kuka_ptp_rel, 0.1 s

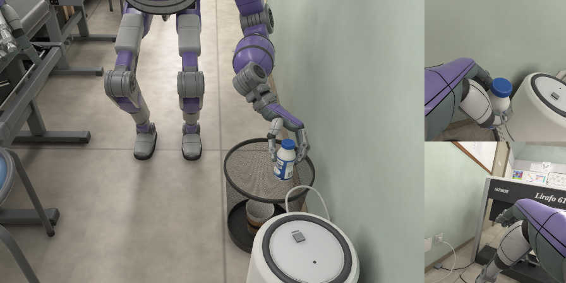R joints 59 58 -12 131 45 -39 46, 588 -159 713, 43 53 -73, 83 9 56, 96, tips 15 -12 123, 21 106 124, 4 106 125, -13 107 122. L joints 24 23 -3 111 149 54 -50, 515 356 410, 74 -9 -66, -12 -99 0, 37, tips 16 -20 124, 21 -71 125, 4 -72 126, -12 -66 122. Torso joints 95. Camera 1171 163 1008, -77 1 -64, 0 100 2

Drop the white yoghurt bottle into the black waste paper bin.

L: PTP_REL {A1 -1.87, A2 -0.48, A3 0.59, A4 -1.72, A5 -1.92, A6 -2.53, A7 2.29}
L: GRIP(21.9)
